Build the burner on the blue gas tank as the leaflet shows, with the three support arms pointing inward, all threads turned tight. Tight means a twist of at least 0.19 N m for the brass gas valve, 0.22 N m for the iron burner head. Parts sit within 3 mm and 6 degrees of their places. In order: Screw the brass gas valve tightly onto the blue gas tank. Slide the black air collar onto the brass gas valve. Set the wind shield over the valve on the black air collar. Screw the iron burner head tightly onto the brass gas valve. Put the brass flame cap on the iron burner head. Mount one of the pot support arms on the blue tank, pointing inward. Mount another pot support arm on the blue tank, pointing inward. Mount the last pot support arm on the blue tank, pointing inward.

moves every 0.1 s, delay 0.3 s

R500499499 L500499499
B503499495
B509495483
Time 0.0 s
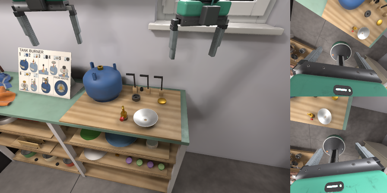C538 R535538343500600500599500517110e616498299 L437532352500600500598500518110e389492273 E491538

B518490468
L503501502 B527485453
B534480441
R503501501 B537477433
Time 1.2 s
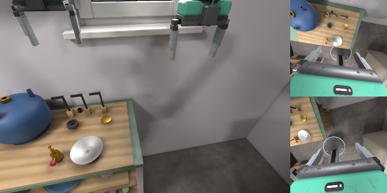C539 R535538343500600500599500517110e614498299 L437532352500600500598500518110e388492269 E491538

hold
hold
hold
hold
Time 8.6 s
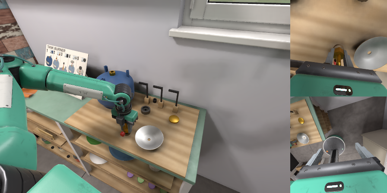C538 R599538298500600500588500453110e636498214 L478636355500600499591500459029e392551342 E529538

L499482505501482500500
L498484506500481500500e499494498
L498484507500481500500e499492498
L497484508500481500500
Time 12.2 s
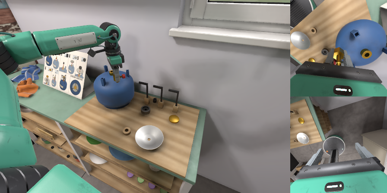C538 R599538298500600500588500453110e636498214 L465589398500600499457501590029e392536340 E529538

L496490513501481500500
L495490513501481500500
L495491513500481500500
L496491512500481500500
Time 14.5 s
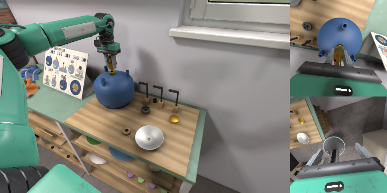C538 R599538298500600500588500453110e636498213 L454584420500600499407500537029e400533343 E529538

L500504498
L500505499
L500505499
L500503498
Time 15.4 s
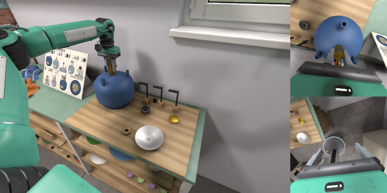C538 R599538298500600500588500453110e636498214 L454588420500600500407500537029e400534344 E529538

L500500498500538500500e502501501
L500500498500524500500
hold
hold
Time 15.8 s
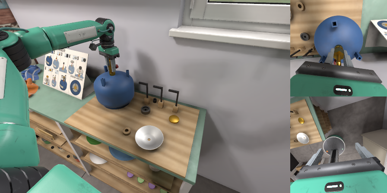C538 R599538298500600500588500453110e636498214 L454588420500600500428500570029e400536344 E529538

hold
L500500498500500500527
hold
hold
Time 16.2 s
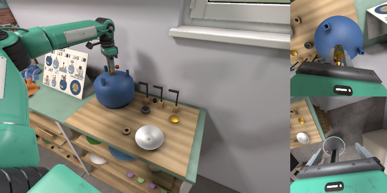C538 R599538298500600500588500453110e636498214 L454588420500600500444500583029e400535344 E529538

hold
L500499499500490500540
L500499499500471500540
L500498499500456500523
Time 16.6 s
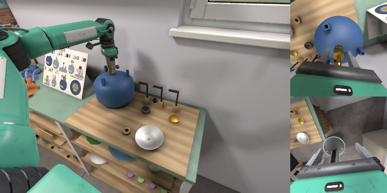C538 R599538298500600500588500453110e636498214 L454588420500600500444500583056e400535344 E529538

L500498498501449500500e503494500
L501498498501447500500
L501498498500445500500
L500498499500445500500
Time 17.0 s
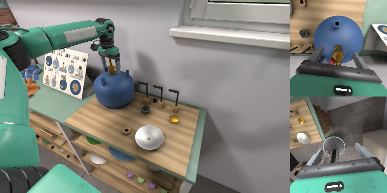C538 R599538298500600500588500453110e636498214 L454588420500600500413500549100e400535344 E529538

L500498499500446501500e502504502
L500498498500445501500
L500499498500445500500
L501499499500445500500
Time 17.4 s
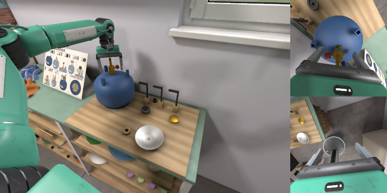C538 R599538298500600500588500453110e636498214 L454588420500600500405500470100e400533344 E529538

L500498499500445500500e505494501
L500498498500445501478e503499501
L501498498501445501500
L500499498500447500464
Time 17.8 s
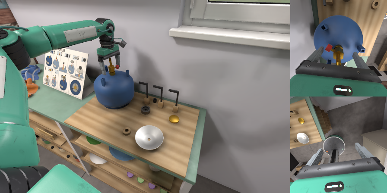C538 R599538298500600500588500453110e636498214 L454588420500600499466499406100e400533344 E529538

L500498499500451500500
L500498499500463500500
L501498499500482500500
L500498498500495500500
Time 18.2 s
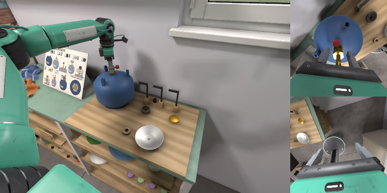C538 R599538298500600500588500453110e636498214 L454588420500600500533500406050e400534344 E529538

L500499498
L500499498500500500460
L500499499500501500460
L500499499501501500460
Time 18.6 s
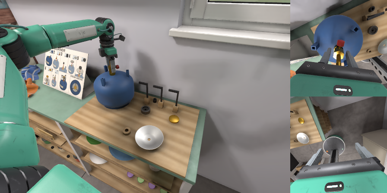C538 R599538298500600500588500453110e636498214 L454588420500600499556500417050e400533344 E529538

L500499498501500500490
L500499498500511500490
L500499498500532500490
L500499498500547500500
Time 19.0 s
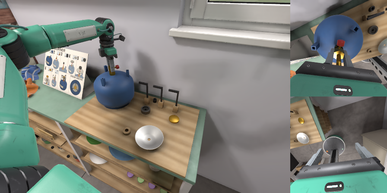C538 R599538298500600500588500453110e636498214 L454588420500600500556500417029e400533344 E529538

L501499498500551500500
L501499498500551500500e502501501
L501499498500551500500
L501499498500551500500
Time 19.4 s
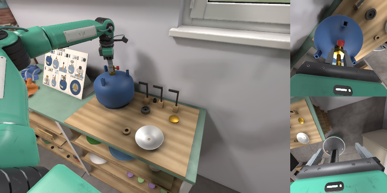C538 R599538298500600500588500453110e636498213 L454588420500600500509500400029e400535344 E529538

L500499497500552500500
L500499497500552499500
L500499497500552499500e502503503
L500499497499552500500
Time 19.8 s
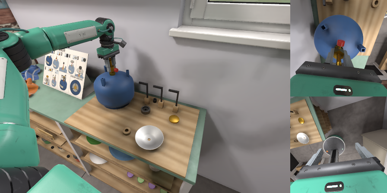C538 R599538298500600500588500453110e636498213 L454588420499600500438500422029e400536344 E529538

L500499497499552500500
L500499497499552500500
L500499497499551500500e503501502
L500499497499552500500
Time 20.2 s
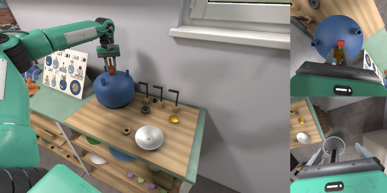C538 R599538298500600500588500453110e636498213 L454588420500600500401500488029e399537344 E529538

L499499497499552500500
L499499497499540500500
L499499497499519500500
L499499497499505500500
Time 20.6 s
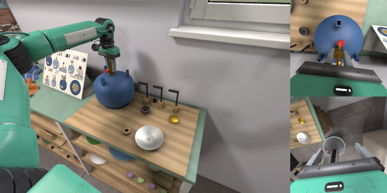C538 R599538298500600500588500453110e636498213 L454588420500600501420499560029e399539345 E529538

hold
hold
L499499497499499500527
hold
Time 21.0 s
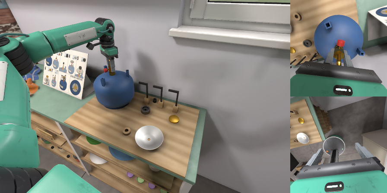C538 R599538298500600500588500453110e636498213 L454588420500600501440499580029e399540345 E529538

hold
hold
L501499499500490500540
L501498499500471500540e504496501
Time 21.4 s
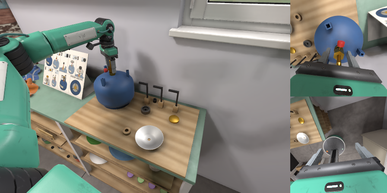C538 R599538298500600500588500453110e636498214 L454588420500600500439500579056e399540345 E529538

L500498499500456500523
L500498498500449501500
L500499498500446501500
L501499499501445500500e503495501
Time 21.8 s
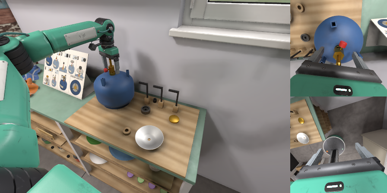C538 R599538298500600500588500453110e636498214 L454588420500600500419500559097e399539345 E529538

L500498499501445500500
L500498498500445500500
L500499498500446500500
L500499499500446500500e504495501
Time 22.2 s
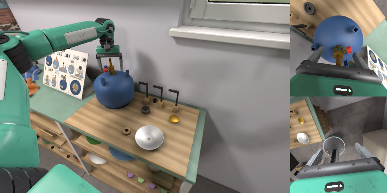C538 R599538298500600500588500453110e636499214 L454588420500600500401500484100e399538345 E529538

L500499499500445501500
L501498499500445501500
L500498499500445500478
L500498498501445500500e503495500
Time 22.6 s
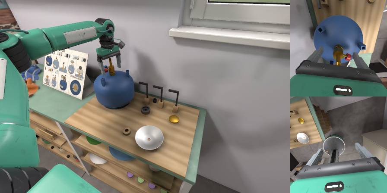C538 R599538298500600500588500453110e636498214 L454588420500600500444500417100e399537344 E529538

L500499498500447500460
L501498498500451500500
L500499499500463500500
L500499499500482500500
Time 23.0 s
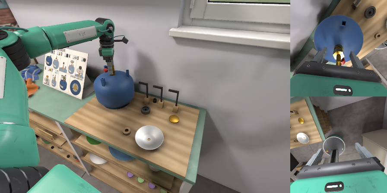C538 R599538298500600500588500453110e636498214 L454588420500600500532500405057e400534344 E529538

hold
hold
L501498498500501500460
L501498498500501500460
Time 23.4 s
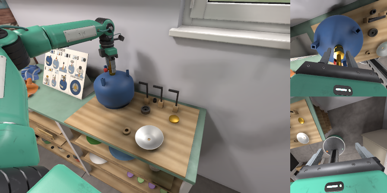C538 R599538298500600500588500453110e636498214 L454588420500600500562500421050e400534344 E529538

L500499499500500501462
hold
L500499499500512500500
L500499498500533500500
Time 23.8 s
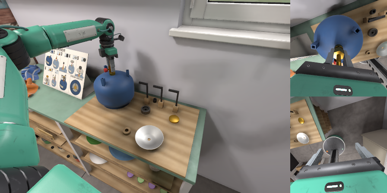C538 R599538298500600500588500453110e636498214 L454588420500600499561499421029e400534344 E529538

L500499498500547500500e501502501
L500499498500552500500
L500499498500553500500
L501499498500553499500e502502502
